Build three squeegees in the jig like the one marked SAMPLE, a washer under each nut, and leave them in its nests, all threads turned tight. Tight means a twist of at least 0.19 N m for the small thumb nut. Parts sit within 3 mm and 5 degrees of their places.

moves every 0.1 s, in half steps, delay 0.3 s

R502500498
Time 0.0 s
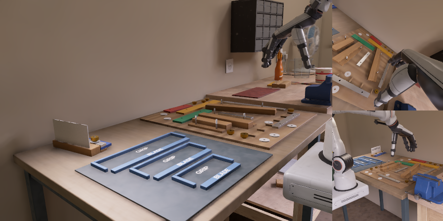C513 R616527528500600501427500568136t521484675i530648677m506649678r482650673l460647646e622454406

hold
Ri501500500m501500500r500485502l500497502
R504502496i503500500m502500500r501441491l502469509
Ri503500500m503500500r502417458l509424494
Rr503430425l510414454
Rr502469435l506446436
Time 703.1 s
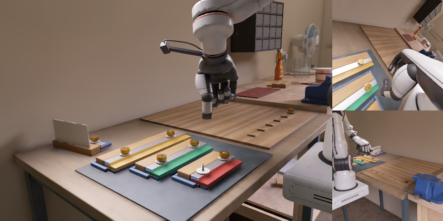C513 R532555448499600499530501595018t524539654i524595657m508561605r486557593l470555584e627452425

R598500584502540496500
R598500584504540498500
R598502584504538498500
R598502584504538496500
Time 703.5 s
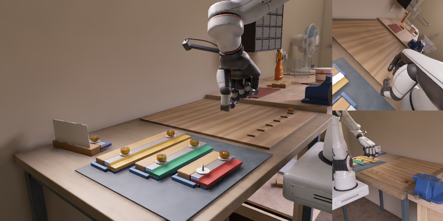C513 R552555467498600499555502583018t524539654i524595657m508561605r486557594l470555584e639453423

R597500582504538496500
R597500582502538496500
R598500584502538496500
R598502586504538496500
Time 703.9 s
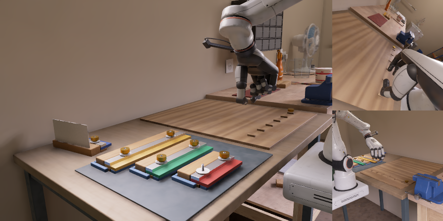C513 R572555485498600499576502565018t524539654i524595657m508561605r486557594l470555584e644454417

R598502584504538496500
R598502584504538496500
R598502584504538494500
R598502584504538494500
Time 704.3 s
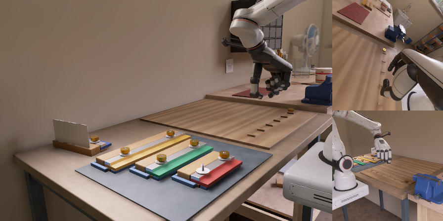C513 R592555503497600498591503541018t524539654i524595657m508561605r486557594l470555584e637453413

R597504582502538496500
R595508578502536496500
R581518570502530496500
R564530553502524496500
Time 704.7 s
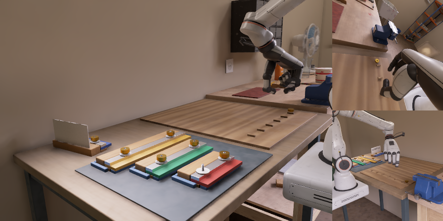C513 R613555522498600499599502514018t524539654i524595657m508561605r486557594l470555584e627452422

R543546534504516496500
R523554517504508496500
R510552504
R504544500
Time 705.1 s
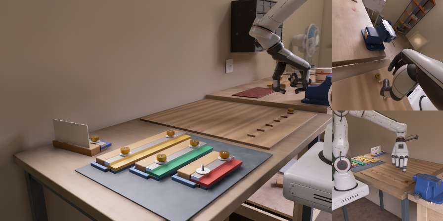C513 R626561534498600499600502496018t524539654i524595657m508561605r486557594l470555584e623453436

R502528498
R502516498
hold
hold
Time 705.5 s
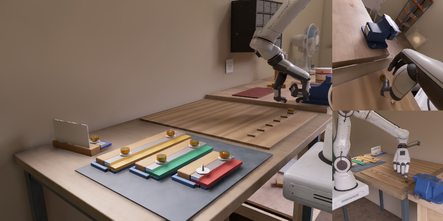C513 R627570535500600500600500494018t524539654i524595657m508561605r486557594l470555584e622454442

hold
hold
hold
R502502496
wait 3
R502500498
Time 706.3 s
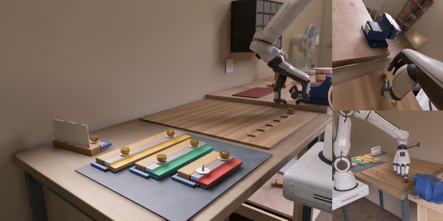C513 R627571535500600501600500495018t524539654i524595657m508561605r486557594l470555584e622454442

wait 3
R502502498
R504508496
R506514496
R508522494498500502500
R508528494
R508528494
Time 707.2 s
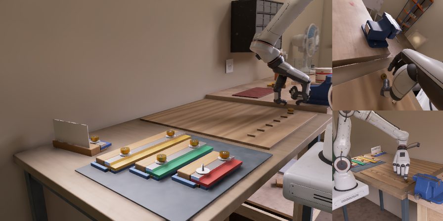C513 R628572535500600501600500494018t524539654i524595657m508561605r486557594l470555584e621454442

R504524496
R502516498
R502510498
hold
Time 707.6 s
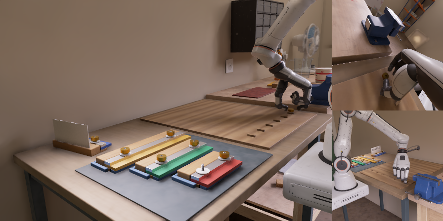C513 R629578534499600499600501494018t524539654i524595657m508561605r486557594l470555584e621454445

hold
R502502498
hold
Rt500504500i500497500
Rt501506500i501495500
hold
Ri500495500
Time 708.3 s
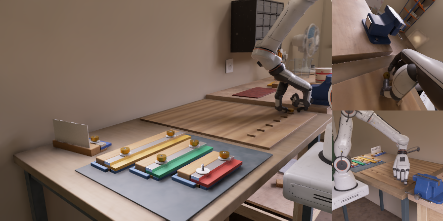C513 R629579534499600500600501495018t524539654i524595656m508561605r486557594l470555584e621455446

Rt500501500i500495500
Rt500501500i500495500
Rt500502500i501495500
Rt500503500i501495500
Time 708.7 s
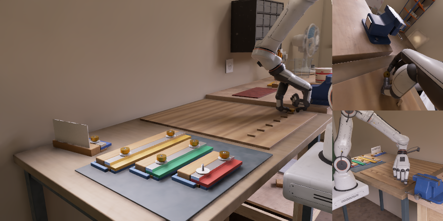C513 R629579534499600500600501495010t525544655i525590657m508561605r486557594l470555584e621455446

Rt500499500i500499500
Rt500501499i500497498m500501499r500500499
Rt501504498i501495497m501500496r500500496l501501497
Rt501507497i501493497m501500495l501501496
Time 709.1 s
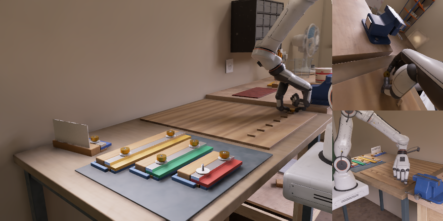C513 R629579534499600500600501494007t524545655i525587657m508561605r486557594l470555584e621455446

R502502498t500504498i500496498m500500495r500500496
Rt500503499i500498499m500500495r500500496l501501496
R502502498m500500496r500500496
Rm500500496r499501496l500501497
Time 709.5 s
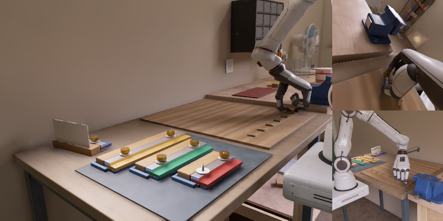C513 R629579534499600500600501495006t525546654i525585656m509561601r486557590l470556581e621455446

Rm500501496r499501496l500501497
R502504498
Ri500497500m500501498r500502498
R502502498l500500499
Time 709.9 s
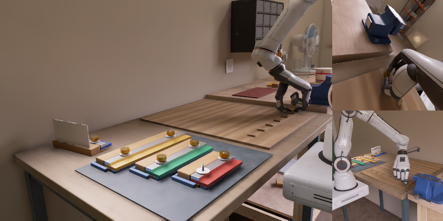C513 R629579534499600500600501495006t524546654i525586656m509562595r486558585l470558577e621455446

Rt501504499i501496499m500501498r500502498
Rt501505499m500501498r499501498l500501498
Rt501505498i501495498m500501498r499501498
Rt501506498i501494498m500500498r500501498
Rt501507498l500500499
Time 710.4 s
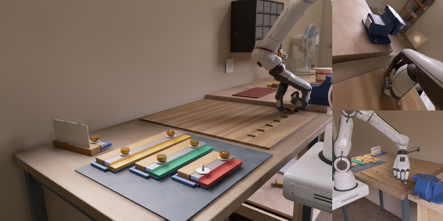C513 R629579534499600500600501494007t525546654i526585656m509564591r486560581l469559574e621455446

Rm500500499
R502500498i501493498
R502496498
R502484498t501506498i501494498
R502468498t500503499i500496499
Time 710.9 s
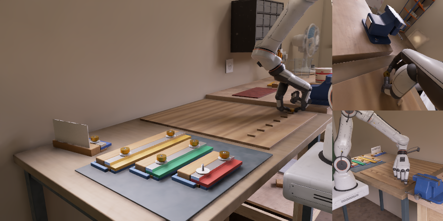C513 R629579534499600500600501495006t525547654i525585656m509564589r486561580l468559573e621455446

R502450498i500497499m500500501l501500501
R502438498m500500502r500500501
R496432494500498498500i501496498
R487432487500492498500t501504498
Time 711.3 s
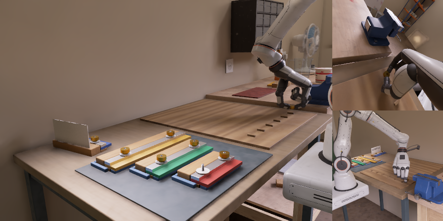C513 R629572534499600500600501495007t525546654i525585657m509564589r486561580l468559573e622454442

R467444475500482500500t501505498i501495497m500500499r499500499
R448462460500472500500t501506498i501494497l501500499
R424480443500460500500i501493497
R409492432500450500500t501507498i501493497m500500499l500500499
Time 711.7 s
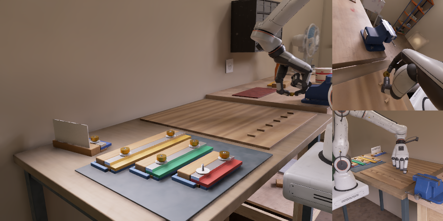C513 R625558531500600500600500501007t525546654i525585657m509564591r486561581l469559573e624452432

R401498426500446500500r500501499
R399500426498446502500t501508497
R399502428498446504500i502492497
R399502426498446504500
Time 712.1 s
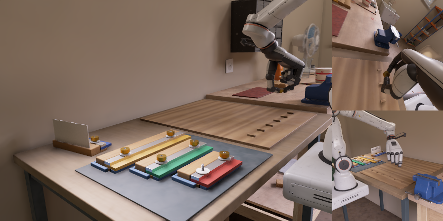C513 R606555518501600501593498536006t525547654i525585657m509564589r485561580l468559572e632452417

R399502424496444504500
R399502426496444504500
R399502426496446504500
R397500425496446504500
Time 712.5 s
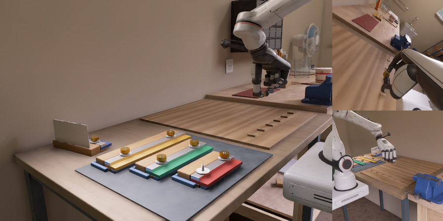C513 R586555504502600502575497566006t525547654i526585657m509564589r486561579l468559572e640454412

R397500425496444504500
R397502423496444504500
R397502423496444504500
R399502424496444504500
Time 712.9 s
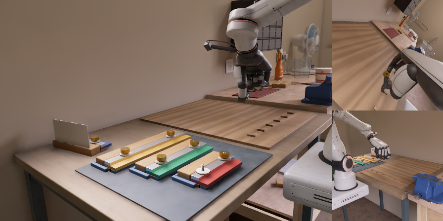C513 R561555487502600502538498593006t525547654i526585657m509564589r486561579l468559572e647455417

R403500422496444504500
R411502418496444504500
R426500407496442504500
R444502395496442504500
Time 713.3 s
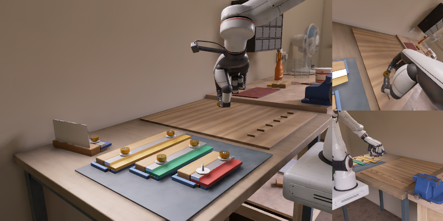C513 R539555471502600502497498600006t525547654i526585657m509564589r486561579l468559572e644454423

R461500384496440504500
R471502377494440502500
R477502375494440502500
R479502373496438502500
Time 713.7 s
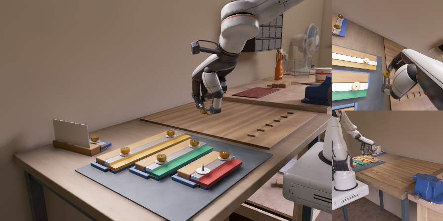C513 R526555449501600502455498589006t525547654i526585657m509564589r486561579l468559572e644454426

R482502371496438502500
R481504373494440500500
R483510383494446500500
R485516395494452500500
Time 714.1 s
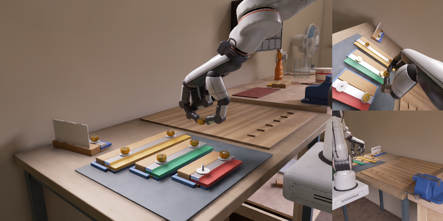C513 R521555422500600503420498560006t525547654i526585657m509564589r486561579l468559572e646454431

R489530419494462500500
R492542444494472500500
R499548470
R503544488496496502500
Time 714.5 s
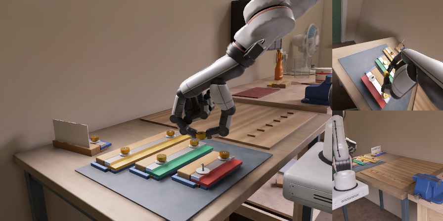C513 R517558400500600502404500529006t525547654i526585657m509564589r486561579l468559572e640453431

R504534496
R504520498
hold
Rt501505499i500494497
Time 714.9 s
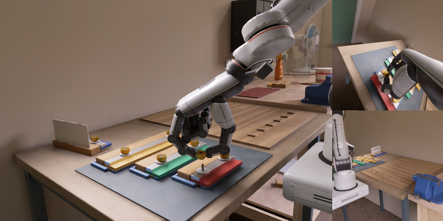C513 R516566397500600501403500522006t525547654i526585657m509564589r486561579l468559572e636452429

Rt501503500i500496498
Rm500500501r500499501l501500501
Rm500500502r500499502l501500502
Rt501504498
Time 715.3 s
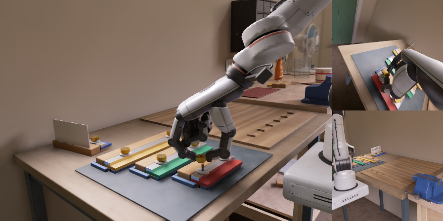C513 R516567397500600500403500523007t525546655i525585657m509564589r486561579l468559572e635452428

R506504498
hold
Rm500499501r500500501l501499501
hold
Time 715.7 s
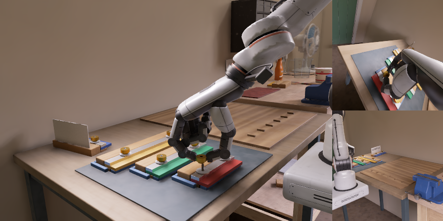C513 R516567397500600500403500523007t526546655i525585657m509564591r486560581l469559574e635452428

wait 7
R506504500
R508504500
R508504500
R506506498
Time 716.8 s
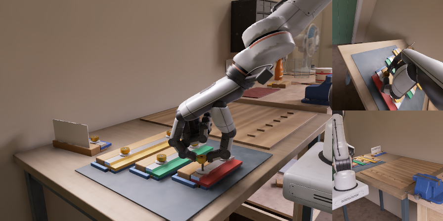C513 R516568397500600500403500523007t526546655i525585657m509563592r486560583l469558575e635452428

R504508498
R504510498
R506512498
R506512498
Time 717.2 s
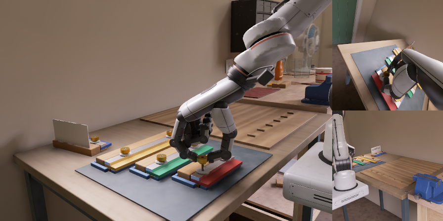C513 R517568397500600500403500523007t526546655i525585657m509563592r486560583l469558575e636452429

R504512498
R504512498
R504512496
R504510496
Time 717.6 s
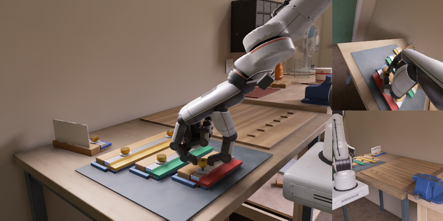C513 R517570398500600500403500523007t526546655i525585657m509563592r486560583l469558575e634452428

hold
Rt499504498
Rt499504499r500500499l501501499
hold
